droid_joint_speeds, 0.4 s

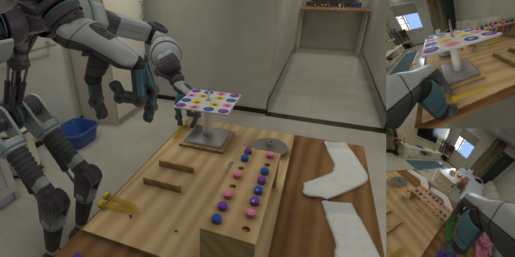R joints 136 68 -94 106 84 -65 26, 755 -346 347, 1 0 -100, 96 26 1, 46, tips 21 12 153, 22 103 155, 9 54 93. L joints 57 72 -51 132 36 -53 75, 581 232 34, 2 -34 -94, -100 -6 0, 17, tips 21 -31 154, 23 -84 155, 9 -54 93. Torso joints 410. Base. Camera 1095 -751 571, -39 80 -45, 90 44 -1

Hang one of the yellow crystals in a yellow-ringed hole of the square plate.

[0.00, 0.00, 0.00, 0.00, 0.00, 0.00, 0.00, 0.62, 0.000, 0.000, 0.000, 0.000, 0.000, 0.000, 0.000, 0.000, 0.000, 0.00, -0.03, 0.00, 0.00, -0.01, -0.02, 0.00, 0.85, 0.000, -0.004, 0.000, 0.000, 0.002, -0.001, 0.000, 0.000, 0.000, 0.000, 0.000, 0.000, 0.000]
